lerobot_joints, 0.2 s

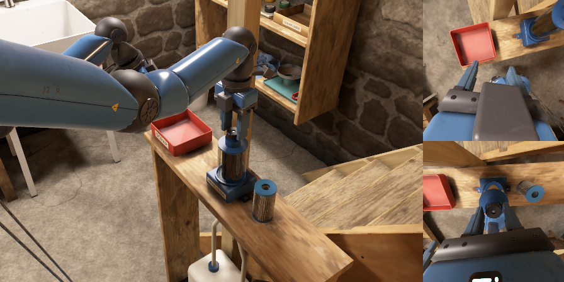R joints -30 48 44 0 -92 -168, 612 89 193, 0 0 -100, 31 -95 0, 43. L joints 16 -3 117 12 -92 -27, 483 285 189, 41 -10 -91, -24 -97 0, 66. Torso joints 845. Base. Camera 238 -594 781, 32 71 -63, 91 -42 0
{"right_j1.pos": -29.7, "right_j2.pos": 47.9, "right_j3.pos": 43.8, "right_j4.pos": 0.1, "right_j5.pos": -91.6, "right_j6.pos": -168.3, "right_grip.pos": 45, "left_j1.pos": 16.3, "left_j2.pos": -2.5, "left_j3.pos": 116.8, "left_j4.pos": 12.0, "left_j5.pos": -92.5, "left_j6.pos": -27.1, "left_grip.pos": 70, "t1.pos": 845.2, "forward.pos": 0.0, "left.pos": 0.0, "turn_left.pos": 0.0}

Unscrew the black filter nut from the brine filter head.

{"right_j1.pos": -29.8, "right_j2.pos": 47.9, "right_j3.pos": 43.5, "right_j4.pos": 0.0, "right_j5.pos": -91.5, "right_j6.pos": -165.2, "right_grip.pos": 51, "left_j1.pos": 16.3, "left_j2.pos": -2.5, "left_j3.pos": 116.8, "left_j4.pos": 12.0, "left_j5.pos": -92.5, "left_j6.pos": -27.1, "left_grip.pos": 70, "t1.pos": 845.0, "forward.pos": -0.1, "left.pos": -0.1, "turn_left.pos": 0.0}
